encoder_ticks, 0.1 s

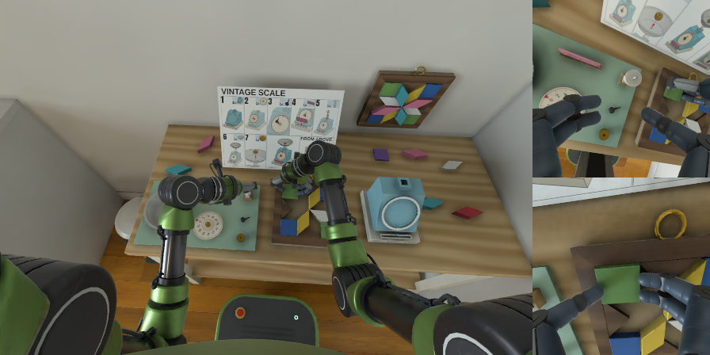R joints -12 11 93 39 -93 108, 522 -52 834, 0 0 -100, 0 -100 0, 41, tips 0 -30 129, 12 29 130, -12 29 131. L joints -2 -14 134 43 -83 110, 442 124 941, 37 -10 -92, 25 -95 20, 48, tips 0 33 130, 12 -32 131, -12 -32 131. Torso joints 630. Base. Camera 100 5 1621, 51 4 -86, 7 -100 0
1907,2175,3103,2493,994,3280,41,0,-30,129,12,29,130,-12,29,131,2029,1884,3568,2534,1103,3299,48,0,33,130,12,-32,131,-12,-32,131,630,0,0,2048

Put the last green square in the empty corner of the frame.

1907,2174,3094,2493,1002,3273,27,0,-19,124,12,21,128,-12,21,128,2029,1885,3568,2534,1103,3299,48,0,33,130,12,-32,131,-12,-32,131,630,0,0,2048
